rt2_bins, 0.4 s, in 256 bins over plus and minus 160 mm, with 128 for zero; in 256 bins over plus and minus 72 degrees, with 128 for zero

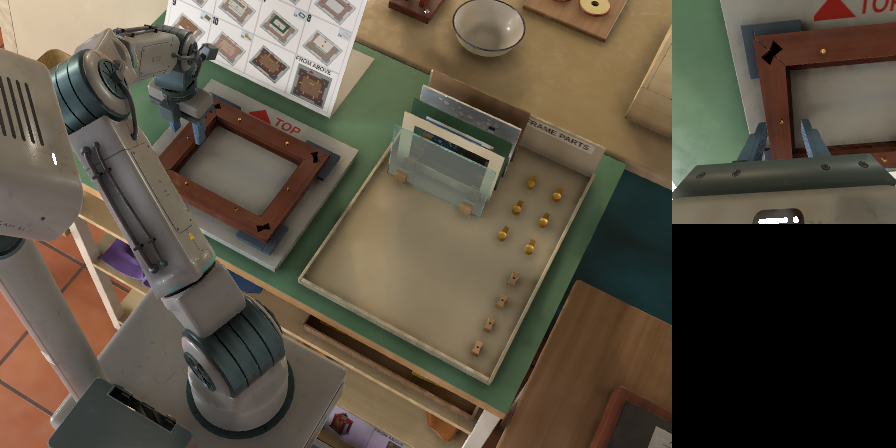R 449 373 68, 0 -1 -100, -1 -100 1, 46. Base. Camera -280 -302 1319, 47 22 -85, 49 -87 4

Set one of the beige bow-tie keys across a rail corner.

0 118 57 141 128 128 123 148 128 128 128
